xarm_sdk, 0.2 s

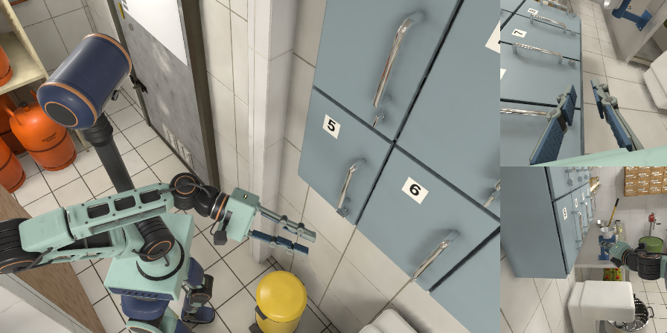R 438 -74 1425, 95 -23 -20, -29 -45 -84, 30. Camera 365 -442 2151, -7 61 -79, 99 11 0
arm.set_servo_cartesian([437.6, -74.5, 1425.3, -103.3, -30.0, -96.9])
arm.set_gripper_position(184)

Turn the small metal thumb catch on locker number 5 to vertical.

arm.set_servo_cartesian([442.3, -81.0, 1430.3, -99.0, -22.0, -94.8])
